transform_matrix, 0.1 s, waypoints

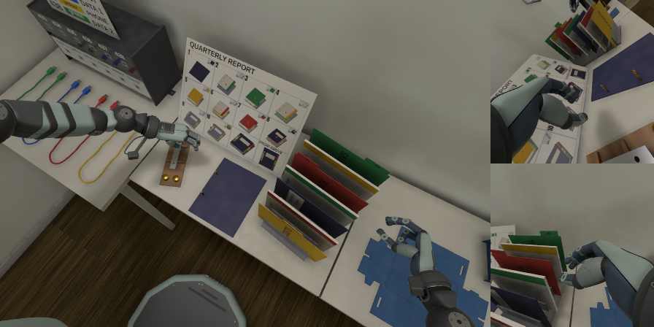R 559 -353 230, 29 78 -55, 95 -30 9, 18, tips 13 24 105, 20 55 105, 5 55 105, -9 34 56. L 561 202 105, 14 -27 -95, -47 83 -31, 30, tips 12 -18 104, 20 -61 105, 5 -61 105, -9 -34 55. Base. Camera 306 -150 841, 36 22 -91, 48 -88 -2
right matrix: 0.096 0.952 0.292 0.559 0.550 -0.295 0.781 -0.353 0.829 0.085 -0.552 0.230; gripper: 0.018; thumb: 0.013 0.024 0.105; index: 0.020 0.055 0.105; middle: 0.005 0.055 0.105; ring: -0.009 0.034 0.056
left matrix: -0.870 -0.471 0.143 0.561 -0.492 0.827 -0.271 0.202 0.009 -0.306 -0.952 0.105; gripper: 0.030; thumb: 0.012 -0.018 0.104; index: 0.020 -0.061 0.105; middle: 0.005 -0.061 0.105; ring: -0.009 -0.034 0.055
base: 0.000 0.000 0.000

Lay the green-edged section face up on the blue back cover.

right matrix: 0.091 0.954 0.285 0.563 0.552 -0.286 0.783 -0.301 0.829 0.086 -0.553 0.195; middle: 0.005 0.054 0.105; ring: -0.009 0.033 0.055
left matrix: -0.874 -0.464 0.140 0.564 -0.485 0.831 -0.272 0.204 0.010 -0.306 -0.952 0.097; thumb: 0.012 -0.018 0.105; index: 0.020 -0.060 0.105; ring: -0.009 -0.034 0.056
base: 0.000 0.001 0.000
